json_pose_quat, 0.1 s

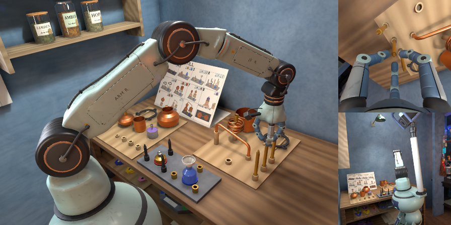R -298 -574 934, 1 0 -100, 47 -88 0, 26, tips 0 -21 146, 18 10 146, -18 11 146. Base. Camera -579 149 1472, 64 -59 -49, -71 -70 -8
{"arm": {"position": [-0.298, -0.574, 0.934], "rotation": [0.000, 0.970, 0.243, 0.003], "gripper": 0.026, "thumb": [0.000, -0.021, 0.146], "index": [0.018, 0.010, 0.146], "middle": [-0.018, 0.011, 0.146]}, "base": [0.000, 0.000, 0.000]}

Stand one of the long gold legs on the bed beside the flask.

{"arm": {"position": [-0.297, -0.573, 0.915], "rotation": [0.003, 0.970, 0.245, 0.000]}}
